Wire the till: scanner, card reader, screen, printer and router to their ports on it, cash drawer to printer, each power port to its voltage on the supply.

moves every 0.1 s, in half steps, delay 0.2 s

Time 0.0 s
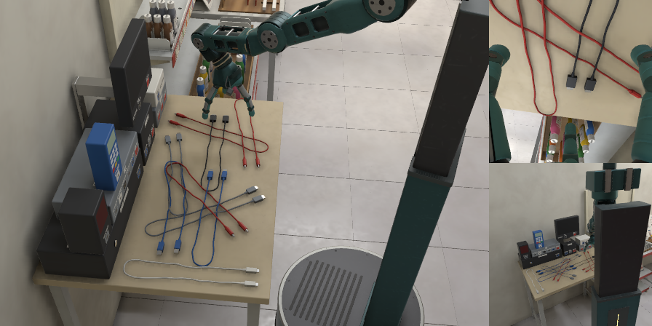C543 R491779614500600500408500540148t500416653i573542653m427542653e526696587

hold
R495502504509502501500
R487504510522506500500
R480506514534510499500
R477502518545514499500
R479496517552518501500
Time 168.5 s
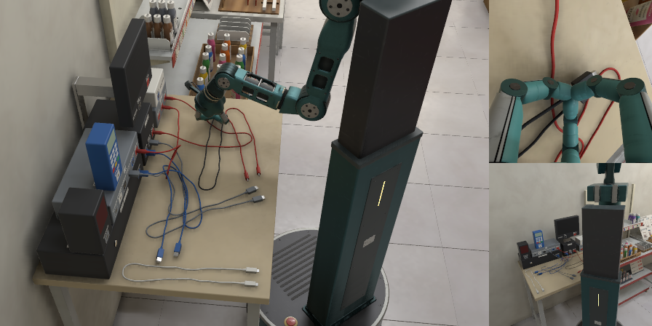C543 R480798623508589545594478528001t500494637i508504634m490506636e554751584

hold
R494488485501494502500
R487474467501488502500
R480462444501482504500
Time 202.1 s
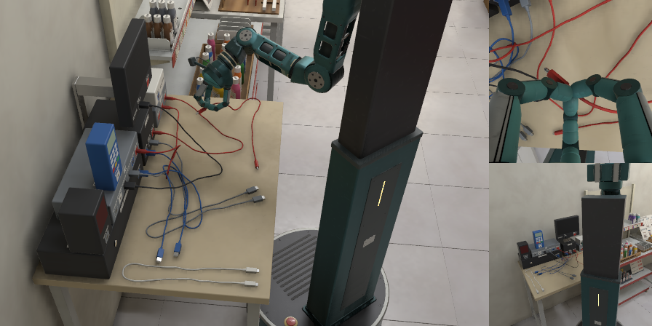C543 R473772605466593485576536554000t500494635i507504639m493504639e559726584

R438494544504534509500
R468498522
R491500506
R500500500503500501500
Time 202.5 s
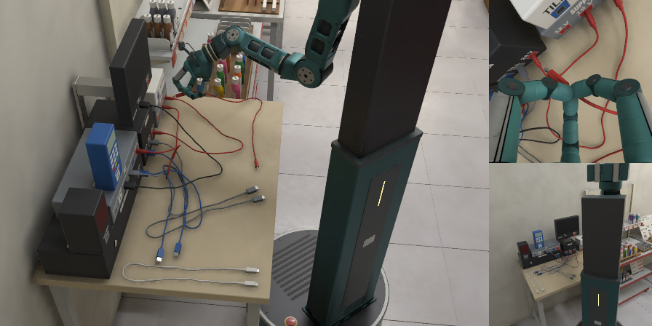C543 R457770618458591498586541529000t500494635i507504639m493504639e552725588

hold
hold
R500504500
R500514500e500512500
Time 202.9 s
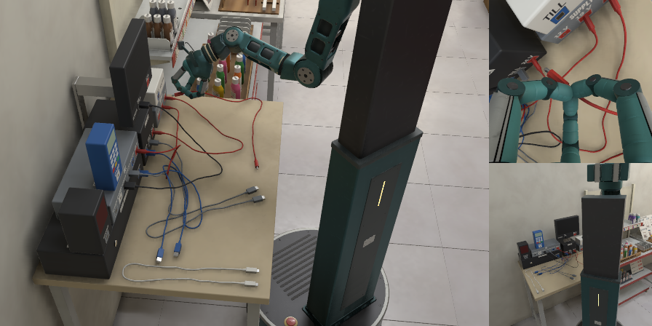C543 R457770618458591499586541529000t500494635i507504639m493504639e552725589

R500528500e500528500
R500542500e500542500
R500554500e500546500
R500554500e500546500
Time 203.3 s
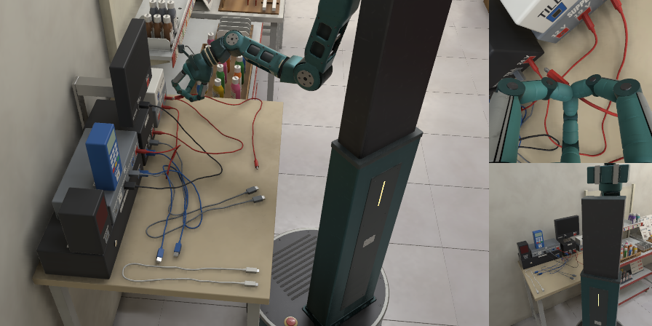C543 R457774618458591499586541530000t500494635i507504639m493504639e552728588

R500548500e500544500
R500542500e500542500
R500540500e500542500
R500540500e500544500
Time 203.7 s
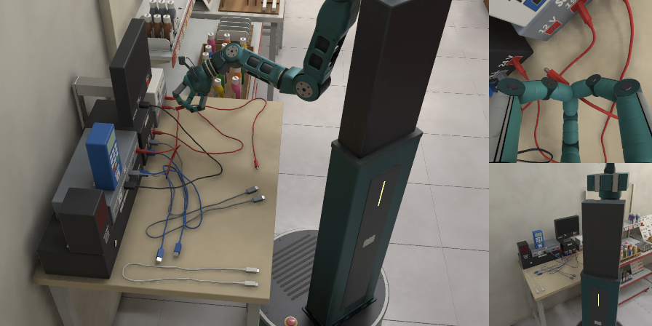C543 R457785618458591499586541530000t500494635i507504639m493504639e552737589

R500540500e500544500
R500536500e500544500
R500522500e500534500
hold
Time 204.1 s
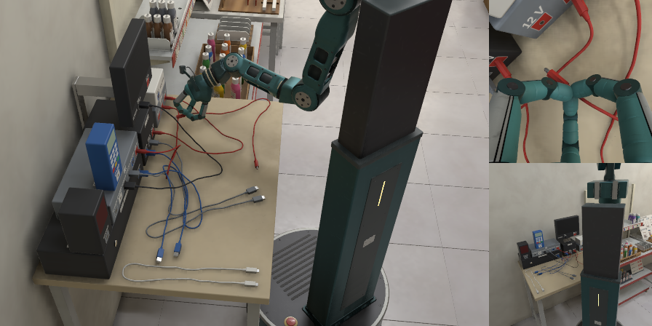C543 R457793618458591499586541530000t500494635i507504639m493504639e552746589

hold
hold
hold
hold
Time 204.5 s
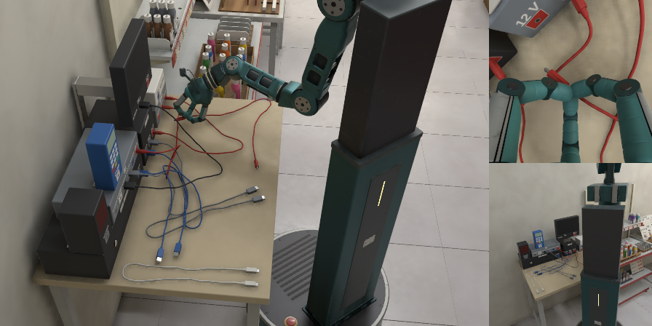C543 R457795618458591499586541530000t500494635i507504639m493504639e552751588

R501500504496508501500
R501500508494516502500
R497504510493524505500
R491506510491526506500
R486512508490528506500
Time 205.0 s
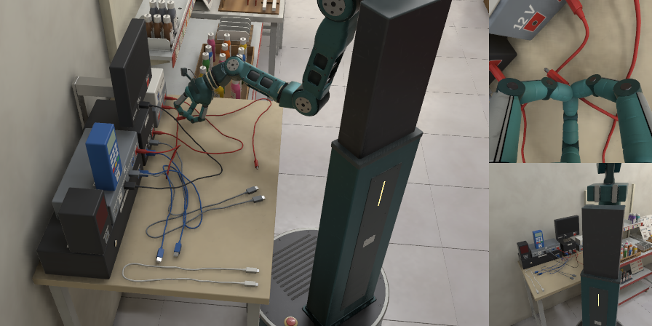C543 R457795619457590499587542524000t500494635i507504639m493504639e553751588

R481514507490526506500
R479518506490524506500
R473514507493518505500
R467510504497510503500
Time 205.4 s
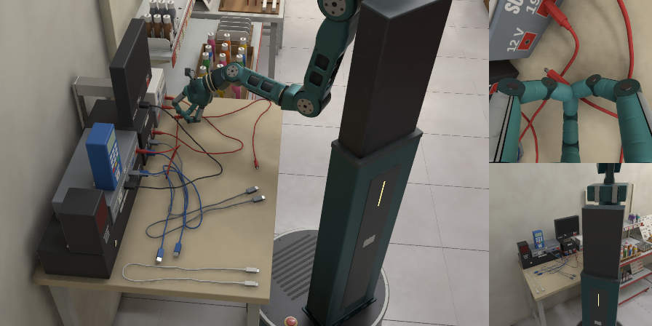C543 R454797621453588501588547504000t500494635i507504639m493504639e553751587

R465504503498504501500
R475500502
hold
hold
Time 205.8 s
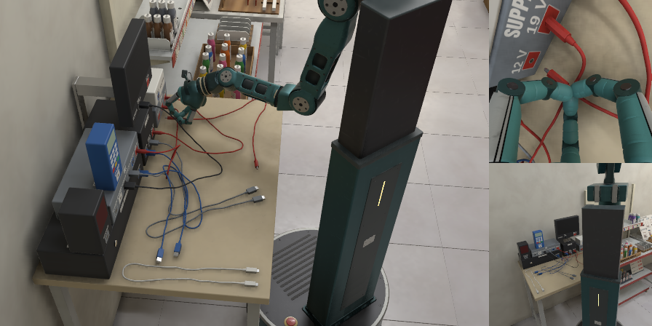C543 R448799622451587502587549495000t500494635i507504639m493504639e549750589

hold
hold
hold
R495496498501506502500
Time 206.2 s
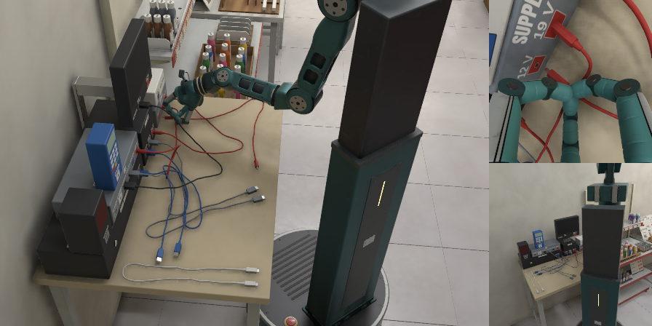C543 R447799622451587502587549495000t500494635i507504639m493504639e548750589

R490492496501508502500
R488494496501506502500
R489496500
R494500500
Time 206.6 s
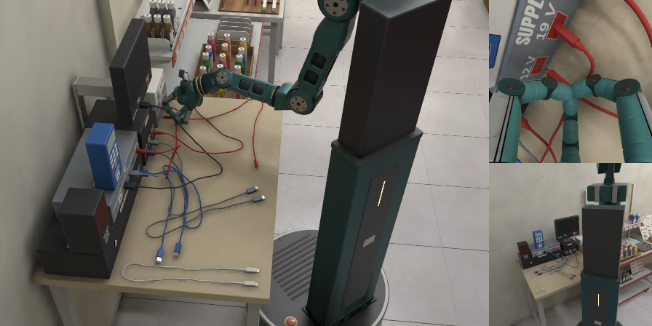C543 R446799622451587504587549492000t500494635i507504639m493504639e548750589

R494500500
R494500500
R494498500
hold
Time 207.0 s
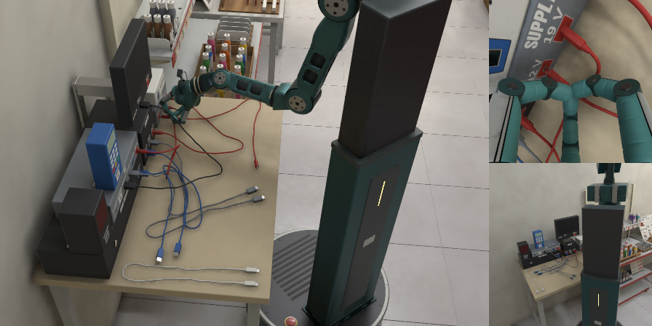C543 R444798622450587505586550491000t500494635i507504639m493504639e547749589

hold
R496500501
hold
hold
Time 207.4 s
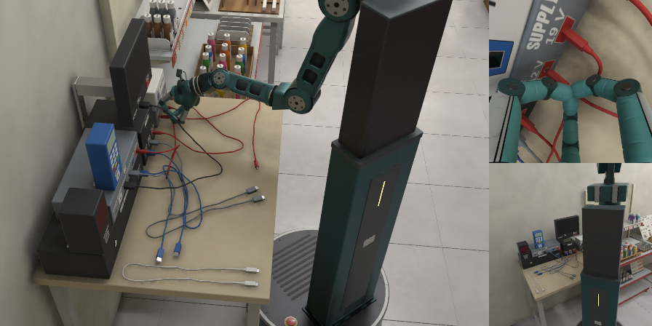C543 R444798622451587505586550491000t500494635i507504639m493504639e546749589

R496498501501500508500
R498498501500500517500
R500500500501500523500
R500500500503500523500
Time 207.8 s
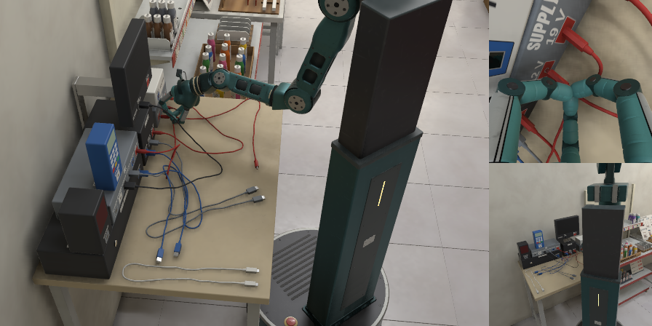C543 R443798622449586505585551491000t500494635i507504639m493504639e547749589

R500500500503500523500
R500500500503498523500
R500500500503498523500
R498498501502500521500
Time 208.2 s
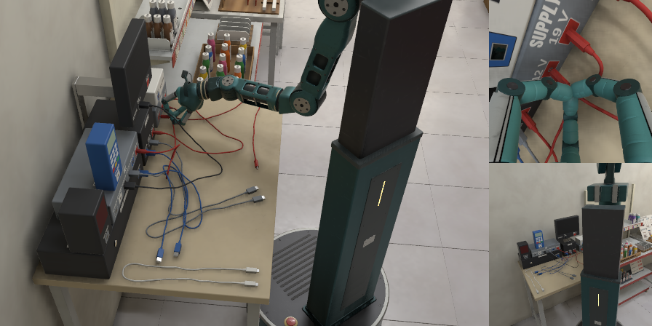C543 R443798622436577506576564493000t500494635i507504639m493504639e551750588

R496498501501500513500
R494500500500500506500
R489498500
R483496500
